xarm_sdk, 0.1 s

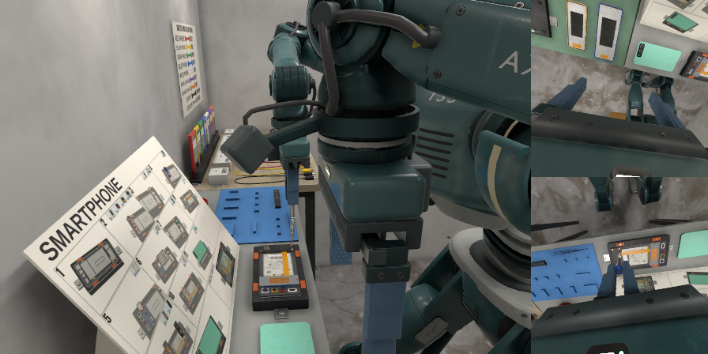R 324 -78 968, 1 0 -100, -9 100 0, 13. L 300 315 1051, 0 0 -100, 0 -100 0, 110. Base. Camera 368 562 1248, 1 -94 -35, -100 1 -5
right.set_servo_cartesian([323.9, -78.1, 968.0, 179.9, 0.5, -174.9])
right.set_gripper_position(98)
left.set_servo_cartesian([300.2, 315.2, 1051.5, -180.0, 0.0, 0.0])
left.set_gripper_position(850)
base.move(0.0, 0.0, 0.0)

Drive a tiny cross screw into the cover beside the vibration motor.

right.set_servo_cartesian([323.7, -79.4, 964.0, 180.2, 0.1, -203.9])
right.set_gripper_position(1)
left.set_servo_cartesian([300.6, 315.2, 1051.0, -180.0, 0.0, 0.0])
